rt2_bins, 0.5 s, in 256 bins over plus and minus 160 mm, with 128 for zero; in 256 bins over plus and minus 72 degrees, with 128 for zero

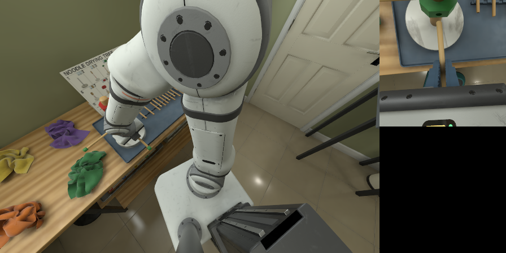R 373 206 146, 36 0 -93, 36 -92 14, 9. Base. Camera -14 117 673, 48 -26 -84, -47 -88 0

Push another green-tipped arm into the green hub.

0 132 130 128 128 128 127 238 128 128 128
